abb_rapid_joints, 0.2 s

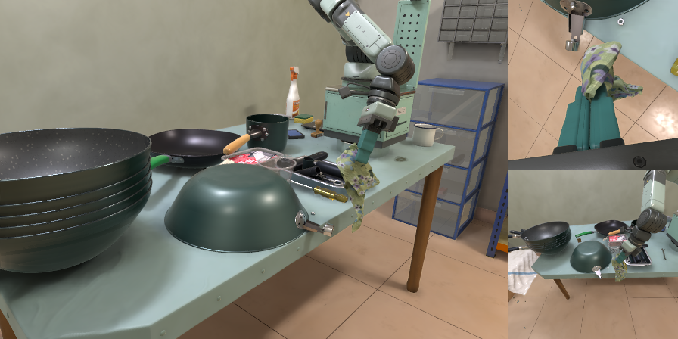R joints -5 65 52 89 -90 56 -39, 536 284 852, 43 -3 -90, -68 -67 -30, 5. Camera 1301 689 1110, -67 -66 -33, -70 71 2
MoveAbsJ [-4.6,64.7,52.0,89.1,-89.7,55.6,-39.0], vmax, fine, tool0;
g_MoveTo 4.9;

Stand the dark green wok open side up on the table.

MoveAbsJ [2.2,62.6,56.3,90.0,-81.6,56.2,-28.7], vmax, fine, tool0;
g_MoveTo 0.1;
